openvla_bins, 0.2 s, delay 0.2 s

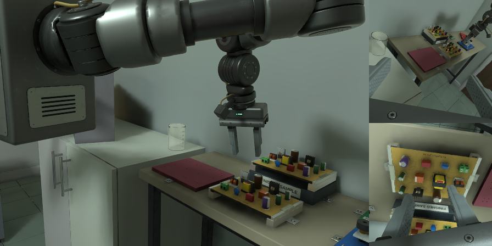R 158 69 778, 16 93 33, -87 -3 49, 48. L -429 -193 1118, 94 34 -11, -12 3 -99, 110. Base. Camera 387, 3 -98 -21

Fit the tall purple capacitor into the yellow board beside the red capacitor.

130 116 113 119 80 107 112 128 128 128 128 128 128 255 128 128 128
